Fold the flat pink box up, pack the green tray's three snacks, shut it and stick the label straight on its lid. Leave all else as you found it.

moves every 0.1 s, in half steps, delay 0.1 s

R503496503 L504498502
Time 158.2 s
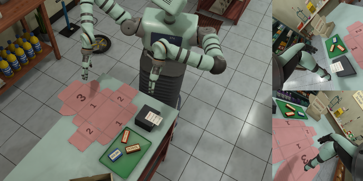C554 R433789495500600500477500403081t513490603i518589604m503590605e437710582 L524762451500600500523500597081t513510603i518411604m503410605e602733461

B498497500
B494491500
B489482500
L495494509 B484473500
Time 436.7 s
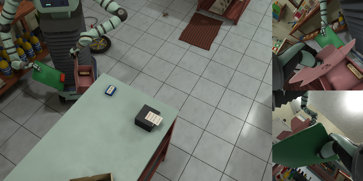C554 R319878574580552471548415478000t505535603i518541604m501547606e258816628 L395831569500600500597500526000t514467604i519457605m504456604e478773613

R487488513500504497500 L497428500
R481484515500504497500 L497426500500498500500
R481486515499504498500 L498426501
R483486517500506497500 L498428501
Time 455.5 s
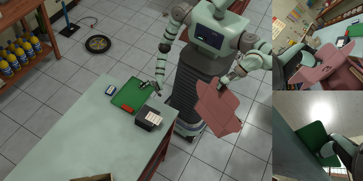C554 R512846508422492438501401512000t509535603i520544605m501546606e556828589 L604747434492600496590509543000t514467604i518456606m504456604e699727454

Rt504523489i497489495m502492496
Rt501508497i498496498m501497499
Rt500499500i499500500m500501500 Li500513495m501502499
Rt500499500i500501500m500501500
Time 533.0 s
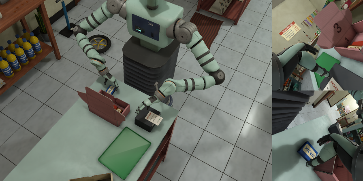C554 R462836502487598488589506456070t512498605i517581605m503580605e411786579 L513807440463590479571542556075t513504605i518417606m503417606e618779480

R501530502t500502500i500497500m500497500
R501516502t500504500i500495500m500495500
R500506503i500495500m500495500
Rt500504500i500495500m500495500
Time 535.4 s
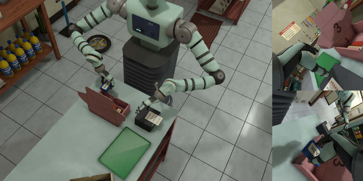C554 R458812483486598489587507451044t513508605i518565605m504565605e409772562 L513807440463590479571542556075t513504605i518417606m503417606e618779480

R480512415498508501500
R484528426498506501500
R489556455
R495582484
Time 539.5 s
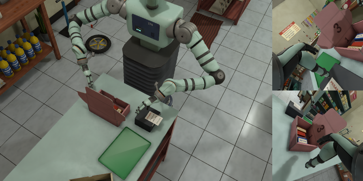C554 R431809493506597478527477407075t513495605i518583606m503583605e404775596 L513807440463590479571542556075t513504605i518417606m503417606e618779480

R476496515486532496500
R476496515486532496500
R477496516486530496500
R477494516486530496500
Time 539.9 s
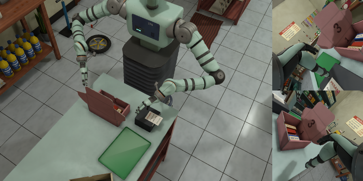C554 R424808496503594465501465406075t513495605i518583606m503583605e409781605 L513807440463590479571542556075t513504605i518417606m503417606e618779480

R477494516486530496500
R477496513486530496500
R486496509492518496500
R497498505497506500500
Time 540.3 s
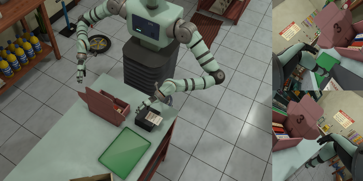C554 R420807498499590457482458411075t513495605i518583606m503583605e415789610 L513807440463590479571542556075t513504605i518417606m503417606e618779480

hold
hold
hold
hold
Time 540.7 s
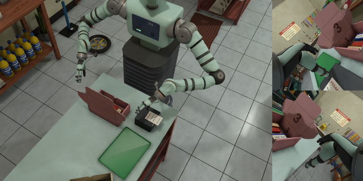C554 R420807498498590457481457412075t513495605i518583606m503583605e416790610 L513807440463590479571542556075t513504605i518417606m503417606e618779480

R503498500
hold
hold
hold
R494488479491508502500 L484488487493492508500
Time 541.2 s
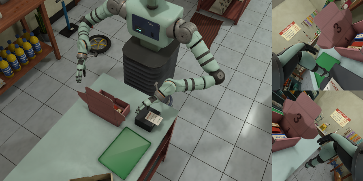C554 R420807498498590457481457412075t513495605i518583606m503583605e416790610 L513807440463590479571542556075t513504605i518417606m503417606e618779480

R489480458481518505500 L466480471487482516500
R488478450477520506500 L459480466485480517500
R488478448477520506500 L461480467484480518500
R490478449477520506500 L461478467485480520500
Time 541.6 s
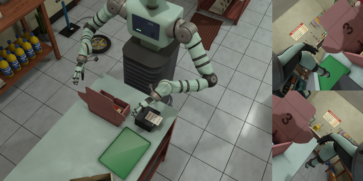C554 R417803487488582444471444423075t513495605i518583606m503583605e425801600 L504803432456583465557556560075t513504605i518417606m503417606e607792484

R488478450477520506500 L459478466485478520500
R486480444478520505500 L457478463484480518500
R481482438480518504500 L453480458486482514500
R476486429485512504500 L446488449490488510500e425512486
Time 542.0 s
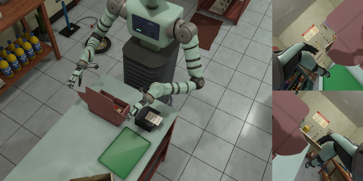C554 R413799474477572434463431437075t513495605i518583606m503583605e436808587 L494799423452572450540569561075t513504605i518417606m503417606e590803488

R476494429 L446492446e436492469
R485496456 L467494465
R496494488
hold
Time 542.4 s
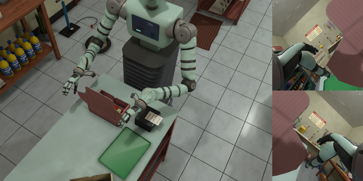C554 R409799463475570433463430440075t513495605i518583606m503583605e437807577 L487799415452570448537570561075t513504605i518417606m503417606e582802484

hold
R501498502
hold
L499500498
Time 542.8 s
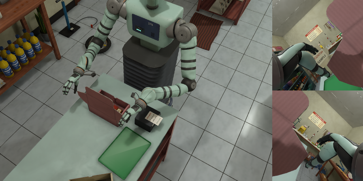C554 R409799464475570433463429440075t513495605i518583606m503583605e437807577 L487798415452570448537571560075t513504605i518417606m503417606e582802484

L500500497
hold
hold
hold
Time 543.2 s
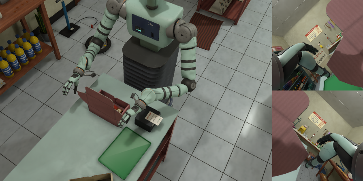C554 R409799464475570433463429440075t513495605i518583606m503583605e437807577 L487799415452570448537571560075t513504605i518417606m503417606e582801484

hold
Le492506506
Le476520525
L501496502e463530540
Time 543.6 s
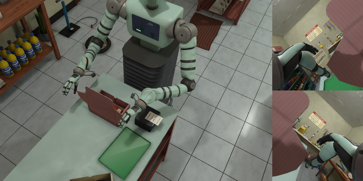C554 R409799464475570433463429440075t513495605i518583606m503583605e437807577 L487799415452570448537570560075t513504605i518417606m503417606e580804486

Le457530545
Le452528546
Le461518534
hold
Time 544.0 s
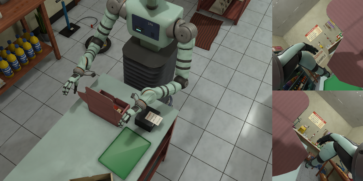C554 R409799464475570433463429440075t513495605i518583606m503583605e437807577 L487799415451570448538570560075t513504605i518417606m503417606e571809495

R501496502
hold
hold
R514496499 L490496513
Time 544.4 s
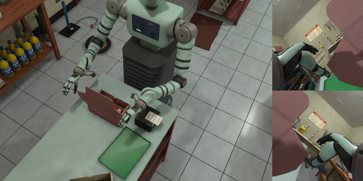C554 R409799464475570433463429440075t513495605i518583606m503583605e437807577 L487799415452570448537570560075t513504605i518417606m503417606e570809496

R527496496 L482496522e488504507
R532498508 L493496529e505504506
R530498522 L506496536e515508516
R531496526 L511496540e512510524
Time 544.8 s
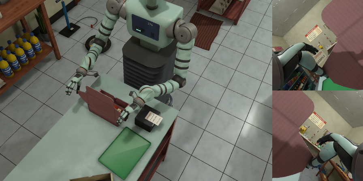C554 R415799465475570433463429440074t508496604i518583606m503583605e441809578 L485799420452570448538570560074t509504605i518417606m503417606e571811498

R533496522t505499500 L507496541t504500500e506512526
R535496518t508499500 L500498541t506500500e506510521
R538496513t511500501 L494498541t509500500e505506516
R540498508t513500501 L490498539t510500500e499506518
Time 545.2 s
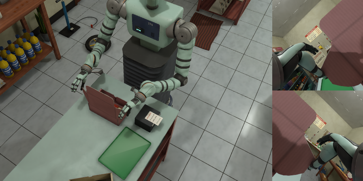C554 R423798470475570433463429440076t509495604i518583606m503583605e445812581 L486798430452570448538571560074t510504604i518417606m503417606e574813503

R538498505497500497500t512501501 L488498536501500502500t509500500e499504514
R531498500497492490500t509501500 L487500529508506507500t507500500e506500498
R522496495496486483500 L487498519513514513500
R518496493495482481500 L486496514516518513500
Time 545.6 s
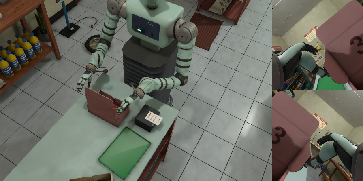C554 R429799470484570431462431439075t517495604i518583606m503583605e447813582 L483799435446570454538569562074t516504604i518417606m503417606e575813503

R516496495495482478500t502501500 L487496513517518512500t502501500
R516498495500484477500t501501501 L488498510519516511500t501501500
R512498493502486477500t500501501 L488498507520516509500
R511498491501486476500t499501501 L488498507522514508500t500500501
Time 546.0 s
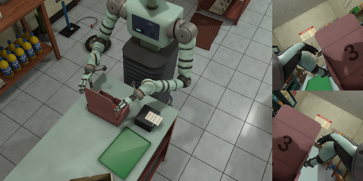C554 R432799468504571430458437434075t516495605i518583606m503583605e440810583 L480799437435571472541563566076t515506604i518417606m503417606e579810496

R511498491501486476500t499501500 L488500504523514510500
R510498490502486477500 L488500504522514508500t500498501
R510500490504486476500t499504501i500497501m500499500 L487500506522512508500t500496500i500502500m500502500
R509502492504488476500t500516502i500489502m500495500 L488500504522510508500t499496501m500501500
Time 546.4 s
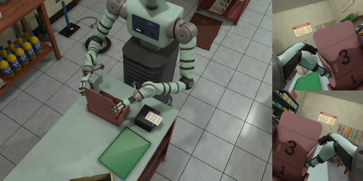C554 R435799465524570432455446428075t513496605i518584605m503583605e433806581 L476800439429570491544554572075t513505605i518418606m503417606e581806490

R508502494502490477500t501528501i500481502m500490500 L490500503522510508500t500486502i500508501m500504500
R507502492502492477500t502537497i500475500m500488499 L490500503522510508500t502472502i499516502m500508500
R508506491505492478500t502529496 L491504502522508505500t503461498i499523500m500512499
R508504491505492478500t503526490i499475493m500485498 L490504503522508505500i499519499
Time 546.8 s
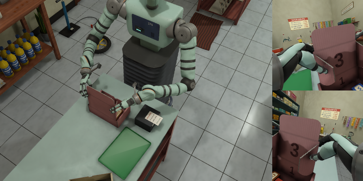C554 R437800463541566437452457424028t512527605i517563607m503571605e428802580 L474800440425566508547543577043t512484607i517432607m503425606e581802485

R508504491502492477500t504525487i499475492m500478497 L488504502522508508500t503478493i500515497m500508499
R508504491503492475500t502512493i500484495m500484498 L488504502525508508500t503476487i500525491m500526496
R507506489506492469500t500493501i501498499m500496500 L487502500529508507500t501488495i500515496m500517499
R506504488508492468500t499475505i501514501m500512502 L487504500532508508500t499502501i500500501m500499500
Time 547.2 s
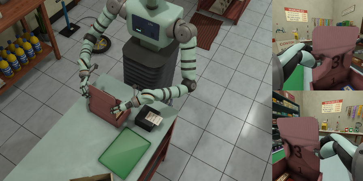C554 R439802461560556443449472419006t514534600i517552603m503554603e424799578 L471802440422557528550528582003t514463601i517448604m503447603e581798480

R506506488506492469500t499481505i501508502m500506502 L486506501530508509500t499509504i500492502m500483501
R504504489506494472500t499481503i500509502m500506502 L487504500528506506500t499509504i500492502m500483501
R502502490507498477500t499492502i500498501m500498501 L489502499524502504500t500504502i500497500m500493500
R501500492508498478500t500496501 L492500499522502505500t500501501m500497500
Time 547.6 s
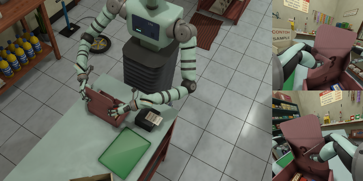C554 R440803458571546447447485416035t512514605i518562606m503561605e421795574 L468803440421547540552515584024t512472605i517440606m503430605e579795476

R504500492506498479500t500503500i500496500m500497500 L492500499523502502500i500501500m500501500
R502498493505500483500t501512498i500495499m500498499 L493500498518500501500m500502500
R502498496506500488500t502522495i500489497m500496498 L494500499513500500500t500497499i501503499
R502498496507500492500t502521495i500489496m500496498 L494498499510500500500i501503499m500507501
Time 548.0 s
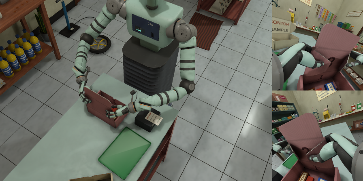C554 R440803456578538450447497415018t513525603i518555605m503557604e421794572 L466803439421539548553502585022t512472605i517442606m503432605e577794475

R502498496505500493500t501514497i500489497 L496498498507500499500m500504500
R503496500i499490497m500497499 L501496502504500499500t500499500m500504501
R504496505t500505499m500497500 L504496505m500505500
R505496509500500500500t500506498i500492498m500496500 L503496507
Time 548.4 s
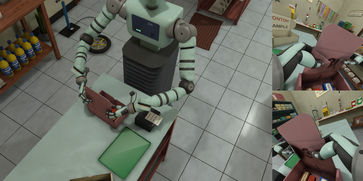C554 R440803456579537451447500415007t513531602i517549603m503553603e421794571 L466803440421538549553499585019t512472605i518442605m503439605e577794474

R505496509t500507498 L505496509m500506500
Rt501508498i500492498m500497500 Lt501499499m500505500
Rt501509497 Lm500505500
Rt501510497i499491497m500497500 Lt501492498i500504499m500502499
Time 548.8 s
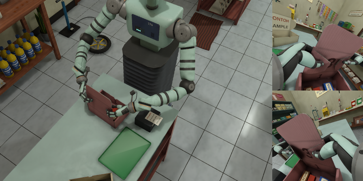C554 R441803457579537451447500415006t513531603i518549604m503550603e421794572 L466803440421538549553500585017t512472605i518443605m503443606e578794475

Lt503480493i500512497m500505498
Rt501513496i499489496m500496499 Lt505469485i499519493m501509496
Rt501516493i500487495m500496498 Lt505469482i499521491m501511495
Rt501518492i500486494m501495498 L503494503t504476486
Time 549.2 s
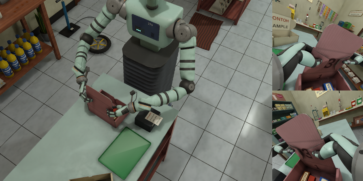C554 R441803457579537451447500415004t513531603i517548604m503549604e421794572 L466803440421538549553500585002t513462602i517447604m504446604e577794475

Rt502519492i499485494m501494498 L504494505t504476486i499520491m500510496
Rt502521491i498484493m500493497
Rt502524489i498482492
Rm500493496
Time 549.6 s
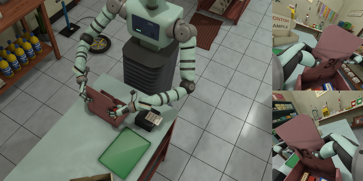C554 R441803457579537451447500415003t513532603i520547604m503548604e421794572 L467803441421538549553500585002t511462602i514448604m503447604e578794475

Rt503527486i496481490m501492496
Rt503528485i498479489m501491495
Rt503529484i498478488m501489495
hold
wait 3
